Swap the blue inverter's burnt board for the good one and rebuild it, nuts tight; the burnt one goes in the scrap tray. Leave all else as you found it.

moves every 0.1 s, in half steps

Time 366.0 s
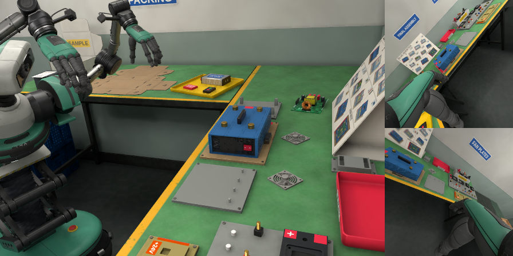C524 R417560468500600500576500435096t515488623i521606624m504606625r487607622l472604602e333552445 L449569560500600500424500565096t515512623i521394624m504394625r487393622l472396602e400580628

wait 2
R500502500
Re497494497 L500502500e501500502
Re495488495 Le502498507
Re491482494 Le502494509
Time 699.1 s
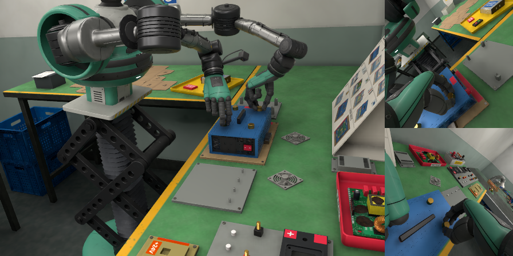C524 R518601483501600500509499400009t514533624i523557625m505557625r490543556l478542551e482526436 L548601506499600500586501450009t515466624i524441626m506441625r490458556l478458551e530538561

Rt501508498i499496499m500497499e499486502 L499498502501498498500t500493498i499504499m500503499
R499498498499498502500t500499500i500501500m500501500e500476506 Lt500501500i500499500m500499500r500501500
R499498498499494502500t500499500i499502500e500474508 L499498502501494498500t500501500i500499500m500499500r500501500
R498498499501482502500t500499500i500502500m500502500e494476498 L500500500500480500500t500501500i500498500m500498500
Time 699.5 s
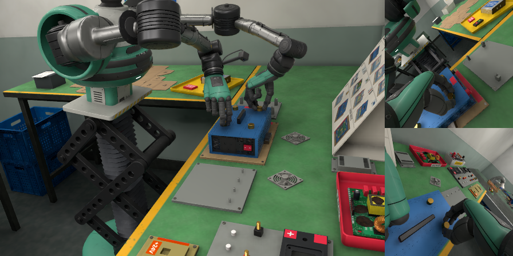C524 R518601482501600499510499401013t514530624i523558625m505559625r490543556l478542551e482522437 L548601506500600501587500451013t515468624i524439626m506440625r490458556l478458550e530538561

R498500499502462501500t500499500i500503500m500502500 L500500500498462499500t500501500i500498500m500498500
R498500499500430500500t500497499i500506500m500505500r500500501l500500501 L499500502498430499500t500504500i499494500m500495500r500500501l500500501
R498500499500402500500t501495500i500508500m501507500r500500503l500498504 L499498502499402498500t500506500i500494500m500493500r500500503l501503503e510506577
R500498500499386502500r500499503l500499503 L499498502498386499500m500495500r500501504l500501504
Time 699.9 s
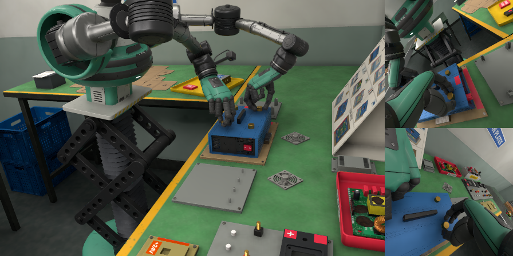C524 R518601482501600500551499414022t514527624i523564625m505564625r490543557l478541552e477518432 L548601506501600501600499493022t515472624i524434626m506434625r490458557l478459552e531539570

R498498499499382502500t501499500m501504500r500498506l501498505 L498498499498382499500t500502500i500498499r500501507l501502504e499498610
R498498499500382500500t500501500r500499504l501500503 L498498499498382499500l500501505
R498500499500382500500r499500504l500500503 L498498499498382499500r500501504e481488615
R498500499502382501500r500500502l500500502 L498498501496380499500r500500502l500499503
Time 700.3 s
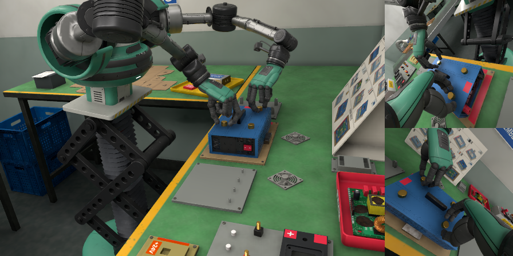C524 R518601482500600499598500479027t515526624i523567625m506568625r490541563l478540557e463514417 L548601506501600502574498567026t515474624i524432625m506432625r490460564l478461558e530538591

R500498500502386501500r500500502e425482457 L498498501496384499500l501500502e472474596
R500498500502406501500l501500501 L498498499496404499500r500500501
R502498499502426501500r500499501l501500501e480460505 L498498499496426499500e483462541
R499500502502436501500m501502501r500499501 L498498499499438498500
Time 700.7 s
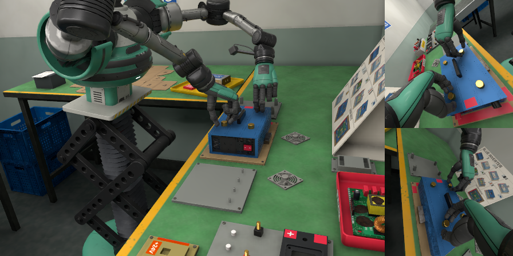C524 R517601482500600499589501545025t515526624i523567625m506565624r490541565l479540559e452509412 L548601506500600501515499599026t515474624i524432625m506432625r490460566l479461560e525533605

R502500501502442501500r500499501l500499501 L500498500498442499500
R504500499502452501500e518444542 L498500499498452499500
R509496498501464498500 L500498500498462499500e497480503
R504498501501468498500 L498500499500468500500
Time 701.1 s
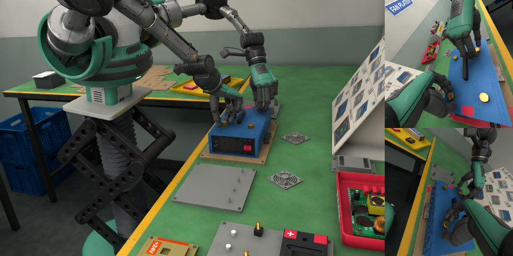C524 R518601482500600499569500572027t515526624i523567625m507568625r490540566l479539560e454501418 L548601506501600500481500598026t515474624i524432625m506432625r490460566l479461560e524527608

R499500498500468500500 L499500498500468500500e497500503
R499498498500468500500e486570461 L497498497500468500500
R498498499500468500500 L498498501500468500500e498518506
R498504501499466502500e494572476 L497504503500468500500e501518504
